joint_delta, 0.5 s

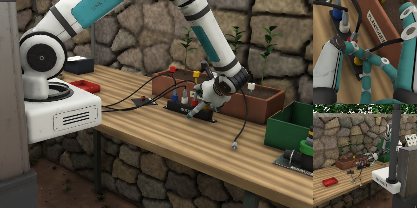R joints 27 44 101 74 62 -19, 651 -62 81, 45 72 -53, 59 -68 -43, 10, tips 0 -14 134, 89 -29 145, 12 6 131, -3 11 131, -89 -29 145. Torso joints 691. Base. Camera -331 -832 476, 65 69 -33, 73 -68 4

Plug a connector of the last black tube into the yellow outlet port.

R501499503499501498490t500511492i500500500m491497496r500493496l500500500 B500500500
